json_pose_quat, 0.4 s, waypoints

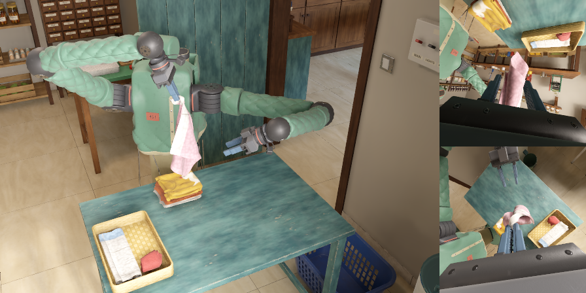R 638 143 595, -6 35 -93, 99 -10 -10, 4. L 647 329 381, -14 -87 -48, 99 -15 -1, 48. Base. Camera 2047 321 1282, -84 -2 -54, -1 100 -1
{"right": {"position": [0.638, 0.143, 0.595], "rotation": [0.154, -0.734, -0.654, -0.095], "gripper": 0.004}, "left": {"position": [0.647, 0.329, 0.381], "rotation": [0.328, 0.652, 0.563, -0.388], "gripper": 0.048}, "base": [0.000, 0.000, 0.000]}

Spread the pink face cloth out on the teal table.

{"right": {"position": [0.637, 0.143, 0.592], "rotation": [0.116, -0.641, -0.751, -0.107], "gripper": 0.000}, "left": {"position": [0.652, 0.325, 0.383], "rotation": [0.312, 0.670, 0.533, -0.412]}}
